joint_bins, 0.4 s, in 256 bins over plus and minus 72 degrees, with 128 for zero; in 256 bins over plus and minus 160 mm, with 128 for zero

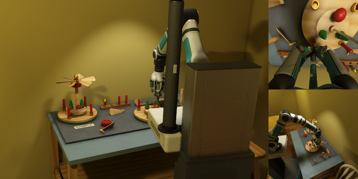R joints -3 31 100 -1 47 -47, 615 29 126, 3 -1 -100, 63 78 1, 9, tips 0 -12 146, 11 -3 147, 8 10 146, -8 11 146, -12 -4 147. Torso joints 647. Base. Camera -1110 563 772, 92 -20 -33, -21 -98 2

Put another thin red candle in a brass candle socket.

128 129 128 128 127 128 0 128 128 128 128 128 128 128 128 128 128 127 127 128 128 128 128 128 128 128
